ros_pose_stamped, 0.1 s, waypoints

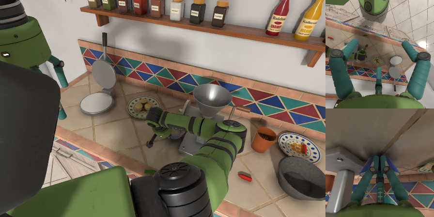R 481 -366 28, 22 -37 -90, 53 82 -21, 7. L 286 -24 495, 0 0 -100, 0 100 0, 102. Camera -27 -141 718, 69 -26 -67, -34 -94 1
right_pose: {position: {x: 0.4806, y: -0.3661, z: 0.0285}, orientation: {x: 0.253, y: 0.942, z: -0.154, w: 0.157}}
right_gripper: {position: 0.0066}
left_pose: {position: {x: 0.2856, y: -0.0237, z: 0.4951}, orientation: {x: 0.001, y: -1.000, z: 0.001, w: 0.000}}
left_gripper: {position: 0.1020}

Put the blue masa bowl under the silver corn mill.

right_pose: {position: {x: 0.4806, y: -0.3660, z: 0.0285}, orientation: {x: 0.252, y: 0.942, z: -0.153, w: 0.160}}
right_gripper: {position: 0.0397}
left_pose: {position: {x: 0.2855, y: -0.0233, z: 0.4951}, orientation: {x: 0.001, y: -1.000, z: 0.001, w: 0.000}}
